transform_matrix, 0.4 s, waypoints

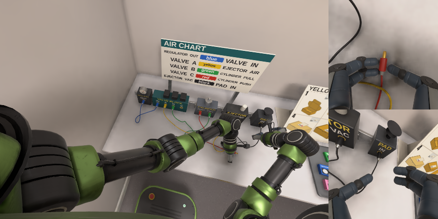R 541 -420 115, 65 -28 -70, 19 -84 51, 40, tips 0 -29 129, 12 28 131, -12 28 130. L 439 -285 2, 7 -41 -91, -99 6 -10, 17, tips 0 17 127, 12 -18 130, -12 -16 129. Base. Camera 101 14 839, 52 13 -84, 24 -97 0
right matrix: 0.733 0.191 0.653 0.541 0.470 -0.837 -0.282 -0.420 0.493 0.513 -0.703 0.115; gripper: 0.040; thumb: 0.000 -0.029 0.129; index: 0.012 0.028 0.131; middle: -0.012 0.028 0.130
left matrix: -0.094 -0.993 0.073 0.439 -0.910 0.056 -0.411 -0.285 0.404 -0.105 -0.909 0.002; gripper: 0.017; thumb: 0.000 0.017 0.127; index: 0.012 -0.018 0.130; middle: -0.012 -0.016 0.129
base: 0.000 0.000 0.000

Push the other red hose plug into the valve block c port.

right matrix: 0.733 0.191 0.653 0.541 0.469 -0.837 -0.282 -0.420 0.493 0.513 -0.703 0.115; thumb: 0.000 -0.030 0.129; middle: -0.012 0.029 0.130
left matrix: -0.093 -0.993 0.073 0.438 -0.910 0.055 -0.411 -0.284 0.404 -0.105 -0.909 0.000; gripper: 0.012; thumb: 0.000 0.015 0.129; index: 0.012 -0.014 0.130; middle: -0.012 -0.014 0.131
